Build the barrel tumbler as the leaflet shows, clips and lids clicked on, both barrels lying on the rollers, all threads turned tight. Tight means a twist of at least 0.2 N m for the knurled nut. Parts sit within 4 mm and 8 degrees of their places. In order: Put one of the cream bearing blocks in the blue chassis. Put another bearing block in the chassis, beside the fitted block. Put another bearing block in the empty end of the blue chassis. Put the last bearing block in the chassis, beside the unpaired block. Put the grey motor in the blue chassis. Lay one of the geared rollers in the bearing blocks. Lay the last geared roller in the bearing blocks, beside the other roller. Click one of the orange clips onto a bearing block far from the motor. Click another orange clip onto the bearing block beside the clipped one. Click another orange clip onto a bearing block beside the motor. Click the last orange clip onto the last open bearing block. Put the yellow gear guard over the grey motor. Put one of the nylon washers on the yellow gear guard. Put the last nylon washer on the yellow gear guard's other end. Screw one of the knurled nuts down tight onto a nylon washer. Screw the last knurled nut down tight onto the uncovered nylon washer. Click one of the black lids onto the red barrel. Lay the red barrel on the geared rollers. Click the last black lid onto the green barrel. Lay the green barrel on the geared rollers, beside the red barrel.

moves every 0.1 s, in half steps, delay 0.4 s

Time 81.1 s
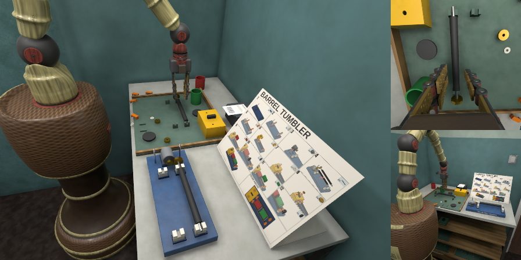C538 R486624475500600500404500473036e415479458

R496518498
R498542497
R498558497
R501556497
R498548497
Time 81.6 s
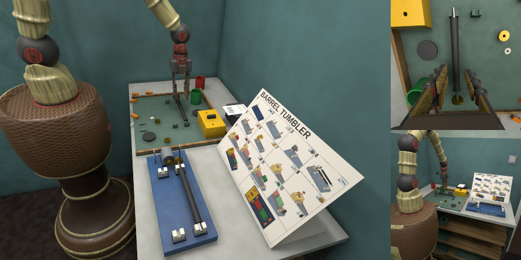C538 R486625475500600500404500473036e416479458

R496534498
R496516498
hold
hold
R499496498500502500473
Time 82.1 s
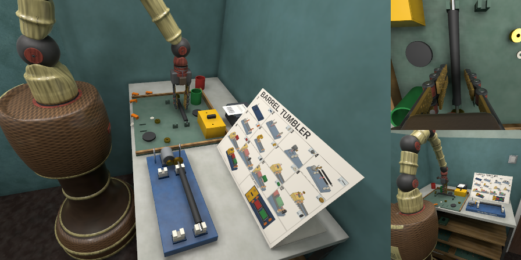C538 R486639475499600500404499473036e424487459

hold
R499496498500500500500
hold
hold
hold
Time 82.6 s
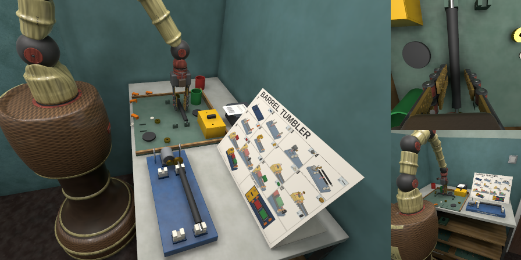C538 R486640475500600500403500474036e424487460

hold
hold
hold
hold
hold
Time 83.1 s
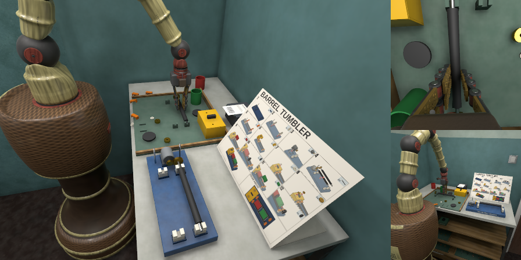C538 R486640475500600500404500474019e424487460

hold
R496476498
R498450497
R498418492
R499400482
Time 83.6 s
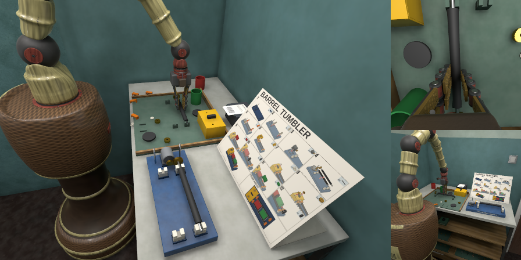C538 R486640475500600500404500474019e424487460

R497402457
R500418430
R499448405
R499472391498498501500
R498488384
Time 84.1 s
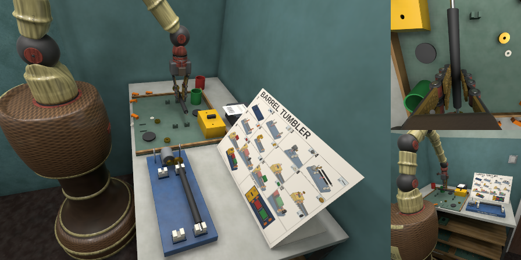C538 R486621471500600500404500474019e413477455

R498492384
R495494384
R495494384
R495494384497498499500
R495496384
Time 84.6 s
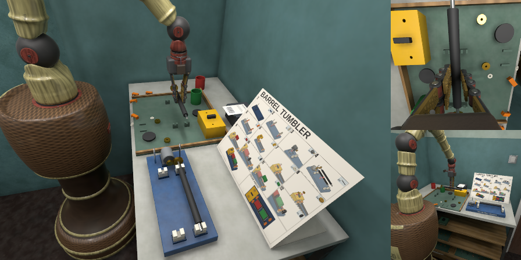C538 R486613444500600501404500473019e408473443

R495496384
R498496384
R498494384
R496494385498498501500
R496494385
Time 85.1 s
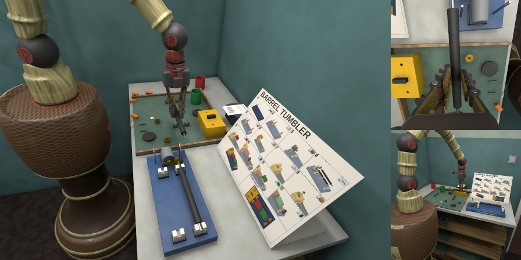C538 R485613414500600501404501472019e408474431

R496496385
R496496385
R494494386496498500500
R494494386
R495496388
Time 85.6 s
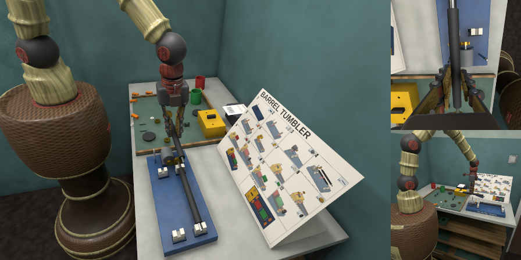C538 R484612384500600502404500471019e411477418

R497506392
R496520402
R496542428
R497556457497498499500
R499554482
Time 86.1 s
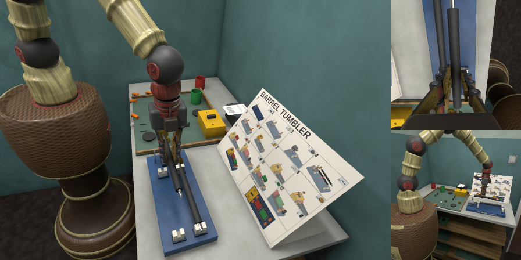C538 R484613354500600501405500470019e414483404

R498540497
R498520501
hold
hold
hold
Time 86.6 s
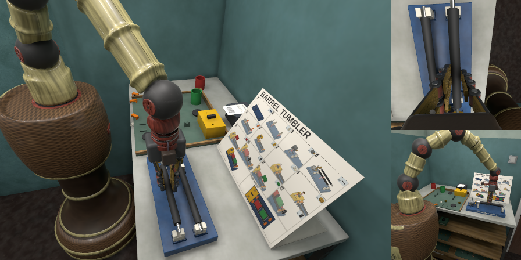C538 R484626343499600500405499469019e419492395

hold
hold
R496494505
hold
R496494505
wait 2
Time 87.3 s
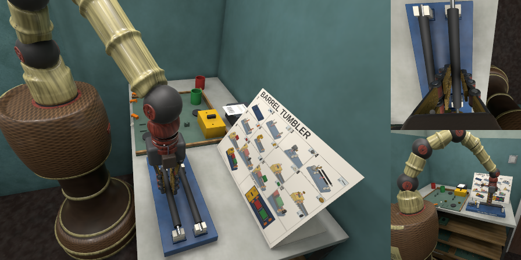C538 R483627343500600500405500469019e419492395

R498506501
R498514504502502499500
R498516504
R498510501
R497508502
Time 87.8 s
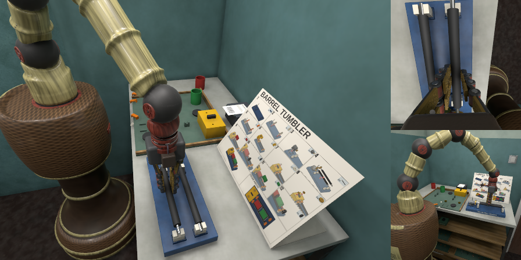C538 R483627344500600500405500469019e419492395

R497506502
R497506502
R498506501
R498504501
hold
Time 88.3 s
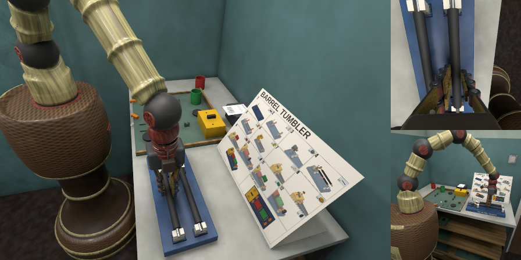C538 R483632344500600501405500470019e420494394

hold
R497502502500500500510
R497502502500500500509
hold
hold
hold
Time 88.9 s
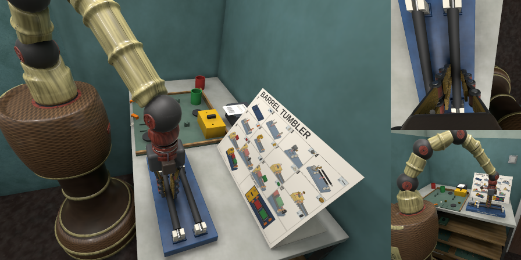C538 R483633344500600501405500470019e421495394

hold
hold
hold
hold
hold
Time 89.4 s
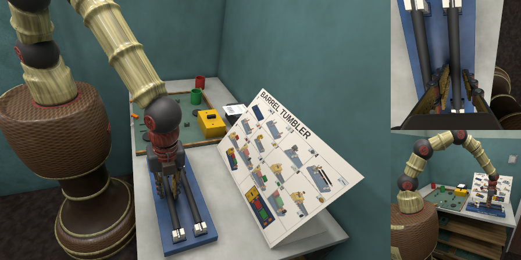C538 R483634344500600501405500470028e421496393

hold
R498476504
R495454508
R491436520
R482436539500502500500
R470456567500506500500
R461478589501508502523
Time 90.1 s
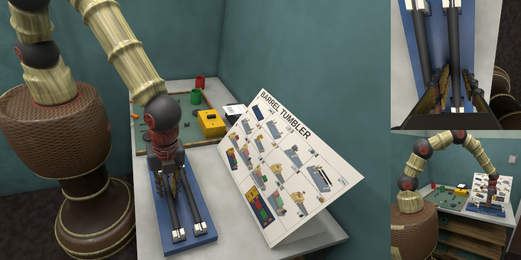C538 R483630344500600501405500470028e419493395

R456494601501508502500
R456498601500508500500
R455500602500508500500
R455498602503506501500
R456498601503506501500
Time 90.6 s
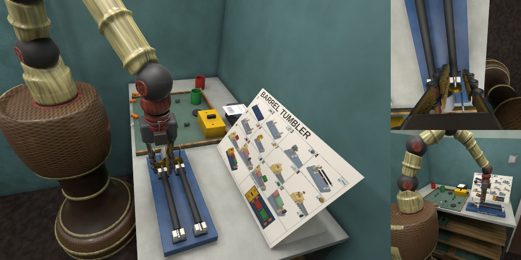C538 R476621362500600500403500475028e411482407

R456498601503508501500
R455500602503508501500
R455500602502508499500
R456498601502508499500
R456498601503508501500
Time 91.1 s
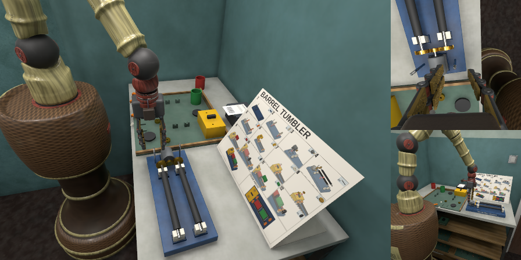C538 R465621389500600500402500481051e402474421

R456498601503508501500
R457500603503508501500
R456500604503508501500
R455500602503508501500
R456500601503506501500
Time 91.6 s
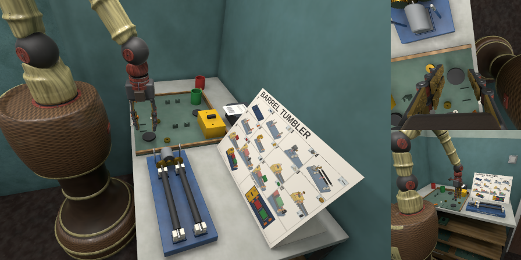C538 R453622415500600500401500489051e393469433

R456500601503506501500
R456498601503508501500
R458498600503508501500
R456500601504508500500
R456500601504508500500
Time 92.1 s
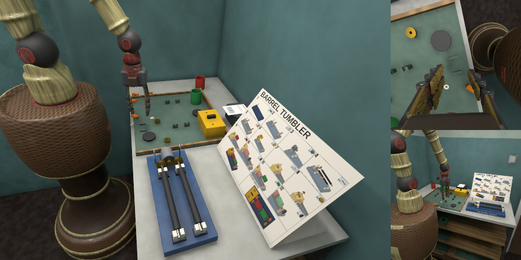C538 R442623442500600499400500495051e384467443

R456500601504508500500
R458500600504508502500
R456500601504508502500
R458500600505506501500
R462508588505506501500
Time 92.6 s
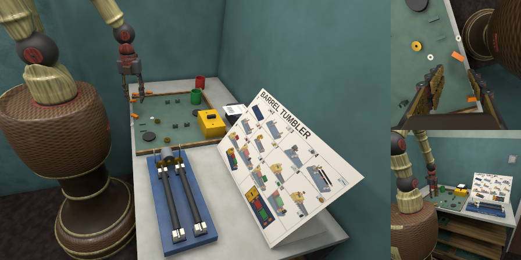C538 R431623469501600498400501503051e378466450

R470518570504506502500
R481528542
R493528519
R498516504
R499504498
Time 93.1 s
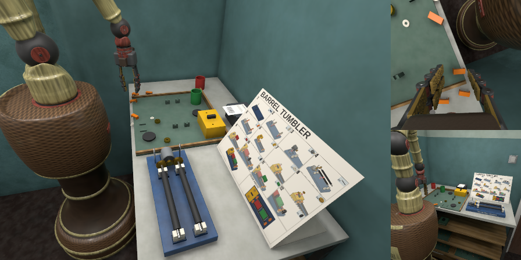C538 R421626492501600498400501509051e378467459

hold
hold
hold
hold
hold
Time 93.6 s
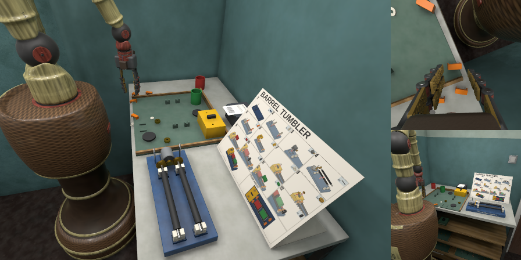C538 R420630495500600500400500509051e381469463

R500498496
hold
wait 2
R498504497499502491500
R496510498500504484500
R495512499499504482500
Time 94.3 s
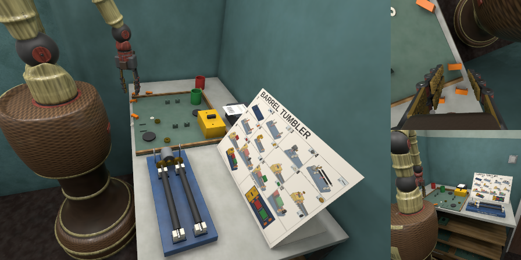C538 R420630495500600500400500509051e382469463

R496508500500504484500
R496506500501502486500
R497506499500502488500
R499512498500502488500
R499518498500502488500
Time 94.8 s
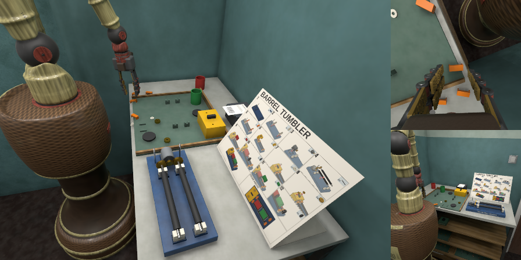C538 R420633495510599498401510512051e378471463

R496522498499502491500
R496522498499502491500
R499524498
R499524498
R499518498
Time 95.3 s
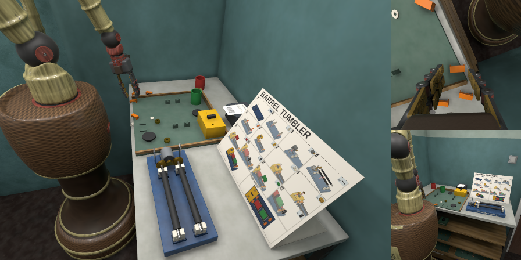C538 R420637495520598497403521513051e369481455

hold
R499498498502500499500
R497496495502500499475
hold
hold
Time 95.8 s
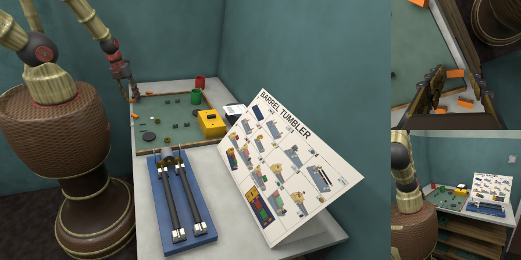C538 R420643495523597496404523514051e365491451

hold
hold
hold
hold
hold
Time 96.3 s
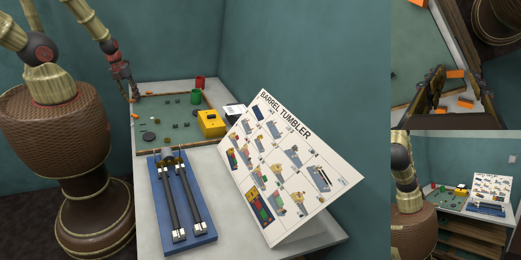C538 R420643495524597497404524514046e364491450

hold
hold
R499476498e489496486
R502458496500504500500
R516456495502514499500
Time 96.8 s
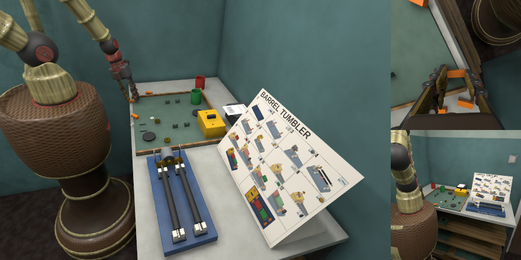C538 R420643495524597497404524514036e364491450

R530470491503526498500
R543478490505534497500
R538484489505528497500
R516490492503514498500
R502496496
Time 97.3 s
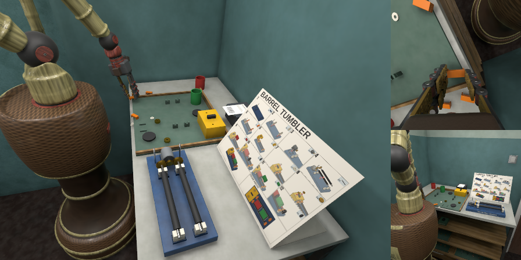C538 R422636494524597497405524521036e361490446

hold
hold
Re493518492
Re493518492
hold
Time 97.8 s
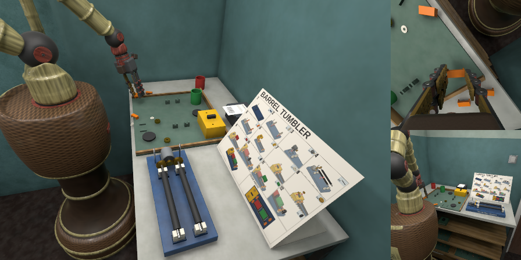C538 R428634493524597495410524536036e357496442

hold
R507480489501504506500
R517458478503508512500
R530432465505512520500
R540420455506514525500
